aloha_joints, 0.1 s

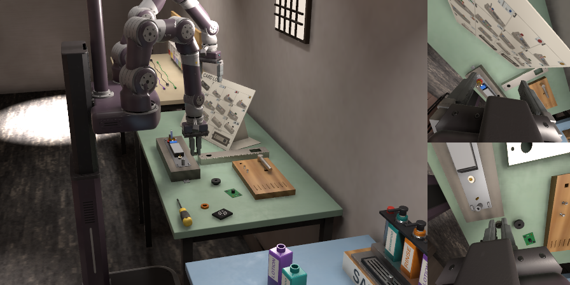R joints -27 8 74 92 -2 5 -61, 284 -75 115, 1 0 -100, 100 0 1, 14. L joints 15 28 3 109 0 41 32, 434 289 314, -1 -1 -100, 73 -68 0, 94. Torso joints 857. Base. Camera -131 -1965 938, 23 90 -38, 97 -25 0
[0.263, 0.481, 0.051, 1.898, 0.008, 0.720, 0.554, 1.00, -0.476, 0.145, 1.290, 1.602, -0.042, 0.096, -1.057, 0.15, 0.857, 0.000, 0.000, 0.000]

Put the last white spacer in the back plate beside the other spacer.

[0.269, 0.477, 0.052, 1.903, 0.011, 0.717, 0.547, 1.00, -0.484, 0.139, 1.295, 1.602, -0.060, 0.096, -1.032, 0.00, 0.857, -0.004, 0.004, 0.000]
